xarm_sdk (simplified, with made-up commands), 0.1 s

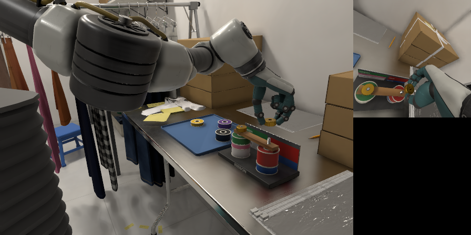R 418 -624 161, 0 0 -100, 54 -84 0, 24, tips 15 26 125, 24 65 126, 7 65 126, -10 42 58, -21 41 53. Base. Camera -191 -707 384, 81 47 -34, 48 -87 -6
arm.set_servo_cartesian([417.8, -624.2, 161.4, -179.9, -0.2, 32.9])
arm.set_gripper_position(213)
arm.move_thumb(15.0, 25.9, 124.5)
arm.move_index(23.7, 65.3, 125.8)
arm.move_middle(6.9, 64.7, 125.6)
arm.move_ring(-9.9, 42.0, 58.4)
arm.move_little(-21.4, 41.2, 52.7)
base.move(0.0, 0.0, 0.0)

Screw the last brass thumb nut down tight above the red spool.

arm.set_servo_cartesian([417.5, -625.9, 151.0, -179.9, -0.2, 32.9])
arm.set_gripper_position(79)
arm.move_thumb(15.3, 32.5, 123.3)
arm.move_index(23.4, 60.6, 124.7)
arm.move_middle(6.8, 61.7, 124.6)
arm.move_ring(-9.9, 42.0, 58.5)
arm.move_little(-21.4, 41.4, 52.5)
base.move(0.1, 0.0, 0.0)
